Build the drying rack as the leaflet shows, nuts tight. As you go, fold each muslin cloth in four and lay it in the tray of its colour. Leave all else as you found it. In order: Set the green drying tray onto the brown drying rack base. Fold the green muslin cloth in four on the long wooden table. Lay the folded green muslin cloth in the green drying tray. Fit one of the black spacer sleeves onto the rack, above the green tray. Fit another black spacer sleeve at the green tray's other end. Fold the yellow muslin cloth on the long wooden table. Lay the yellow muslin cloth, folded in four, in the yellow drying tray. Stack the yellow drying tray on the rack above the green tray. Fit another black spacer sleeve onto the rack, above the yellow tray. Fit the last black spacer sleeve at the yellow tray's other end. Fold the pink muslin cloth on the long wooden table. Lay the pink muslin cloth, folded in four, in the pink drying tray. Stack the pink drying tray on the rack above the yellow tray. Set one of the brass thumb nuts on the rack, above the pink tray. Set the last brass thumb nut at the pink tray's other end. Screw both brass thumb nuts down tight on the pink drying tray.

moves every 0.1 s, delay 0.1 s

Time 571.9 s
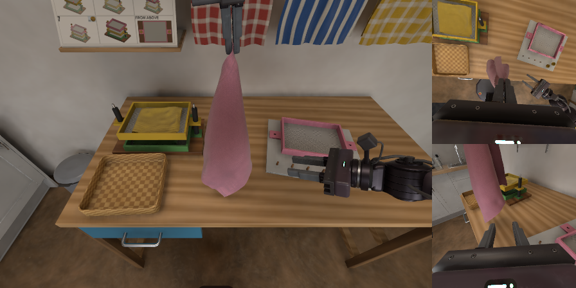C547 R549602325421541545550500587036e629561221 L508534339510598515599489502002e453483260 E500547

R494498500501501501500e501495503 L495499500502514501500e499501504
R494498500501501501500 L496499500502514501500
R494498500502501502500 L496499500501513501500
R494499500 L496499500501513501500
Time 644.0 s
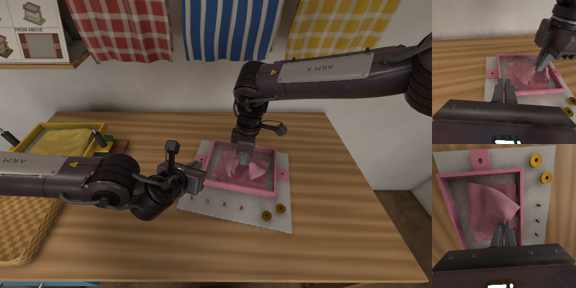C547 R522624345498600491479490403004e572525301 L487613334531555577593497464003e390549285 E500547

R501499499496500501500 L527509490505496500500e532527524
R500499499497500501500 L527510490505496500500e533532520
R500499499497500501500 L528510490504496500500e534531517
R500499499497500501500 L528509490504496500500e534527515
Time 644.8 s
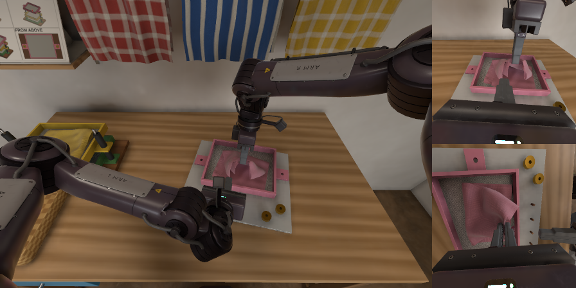C547 R522624345495597477479477405004e567527303 L510622326522544587597500476000e420571301 E500547

R499499498499500500500 L512505495
L507502497
L502500498
hold
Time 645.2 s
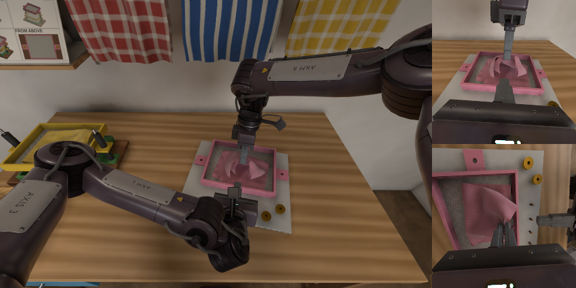C547 R522624345495597475479474406004e566527303 L516625324518541589598501479000e427576302 E500547

hold
hold
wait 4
R499500499499500501500 L501500502
L503501506
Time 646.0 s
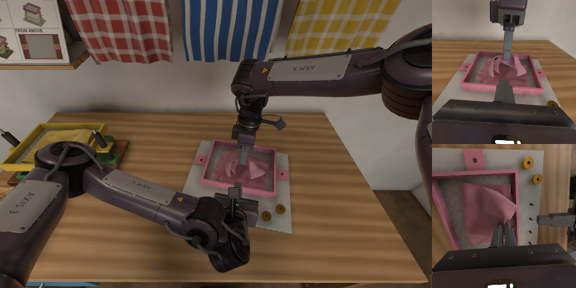C547 R522624345495597475479474406004e566527303 L517625324519541589598501479000e428576302 E500547

R500500498498500500500 L505503510
R500499498497500500500 L506504513499500500500
R500499499497500501500 L507504515
R500499499498500501500 L506505516
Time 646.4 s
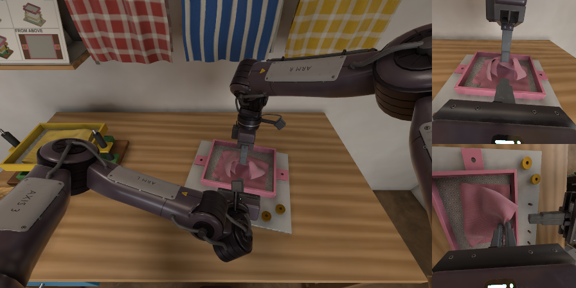C547 R522625345494596471480470407004e565528304 L519627329519542589598501479000e429574303 E500547

R500499499498500500500 L505506516
L504507517
R500500498499500500500 L503507517
L503507517
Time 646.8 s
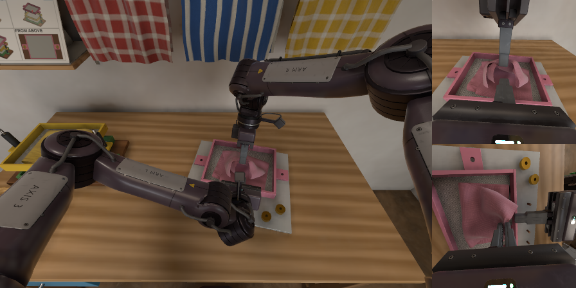C547 R522625345494595469480468407004e563528304 L521630337519542589598501479000e432571305 E500547

L503507517
R500499499499500501500 L504506516
L503506515
R500500499499500500500 L503506514
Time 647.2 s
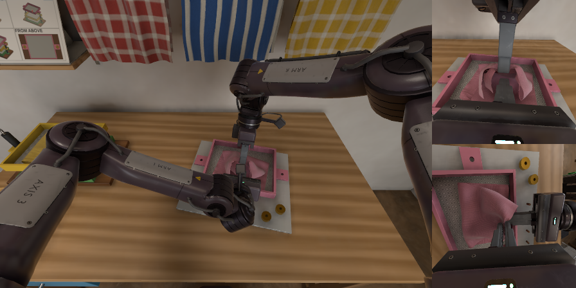C547 R522625345493594467480467408004e562529304 L523633344519542589598500479000e436566306 E500547

L502505511
L501503507
L500501503
hold
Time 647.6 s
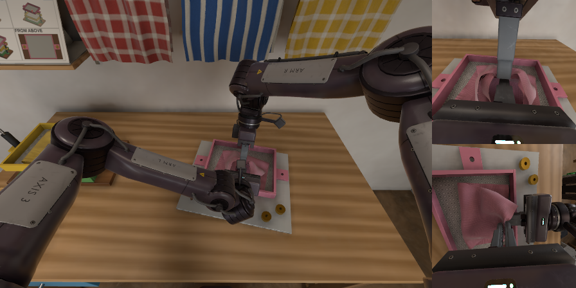C547 R522625345493594466480466408004e562529304 L524635349519542589598500479000e439564306 E500547

hold
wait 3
L500499499500500500522
hold
hold
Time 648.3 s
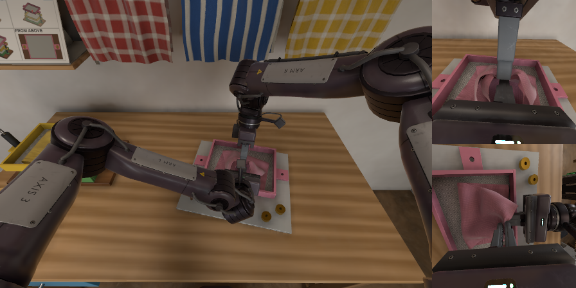C547 R522625345493594467480466408004e562529304 L524635350519542589598500479000e439564307 E500547

hold
hold
hold
L500499499500500500522
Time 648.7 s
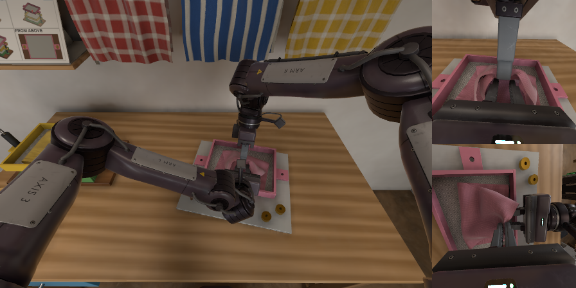C547 R522625345493594467480466408004e562529304 L524635350519542589598500479022e439564307 E500547

hold
hold
hold
L499499499500500500522
